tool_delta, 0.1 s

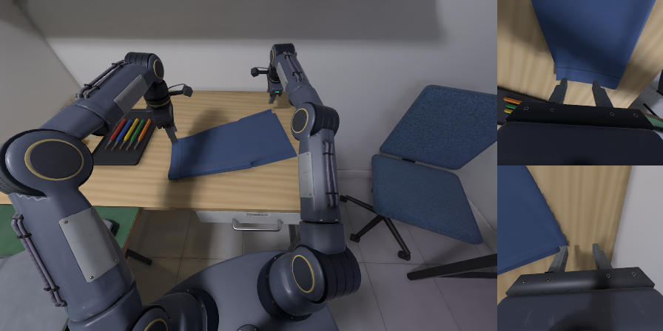R 99 457 763, -7 91 41, -11 -42 90, 47. L -262 434 479, 0 100 0, 28 0 -96, 48. Base. Head -17 52. Camera 1337, 0 79 62, 100 0 0

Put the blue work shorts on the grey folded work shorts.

R502493485506499511505 L499516495500500486504 B500500500
